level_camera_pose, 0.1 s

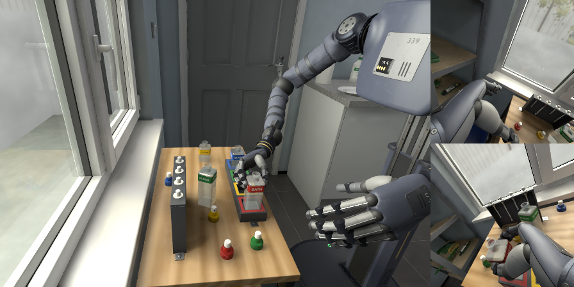R 134 439 630, 9 43 -90, -100 0 -9, 44, tips 16 16 124, 24 75 125, 7 75 125, -10 43 56, -22 41 51. L 207 270 338, -58 57 58, 71 0 71, 96, tips 15 12 123, 21 -106 124, 4 -106 125, -13 -107 122, -28 -104 102. Camera 556, 2 44 90, 100 -3 0
R534610407509543410400500491044t500500500i500500500m500500500r500500500l500500500 L552567335442557558571500571096t500500500i500500500m500500500r500500500l500500500

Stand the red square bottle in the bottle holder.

R533612408509541409400501491030t501514498i499492499m500494498 L552567335442557558570500571096
